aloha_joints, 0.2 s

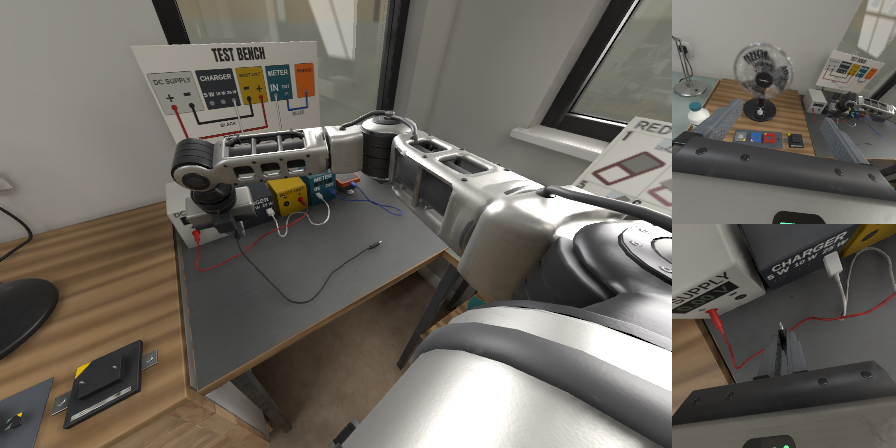R joints 87 25 -91 88 68 -85 82, 541 -108 70, 30 -11 -95, -31 -95 1, 9. L joints 121 121 -42 129 -53 82 11, 209 368 436, 92 -26 -29, -27 -96 2, 110. Torso joints 421. Base. Head -39 41. Camera 106 -52 422, 59 -47 -66, -63 -78 0
[2.116, 2.116, -0.729, 2.257, -0.923, 1.431, 0.186, 1.00, 1.516, 0.444, -1.585, 1.534, 1.196, -1.490, 1.423, 0.09, 0.421, 0.000, 0.000, 0.000, -0.675, 0.719]

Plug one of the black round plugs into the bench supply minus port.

[2.115, 2.114, -0.728, 2.257, -0.923, 1.431, 0.188, 1.00, 1.499, 0.335, -1.576, 1.369, 1.194, -1.420, 1.247, 0.00, 0.421, 0.000, 0.000, 0.000, -0.673, 0.718]
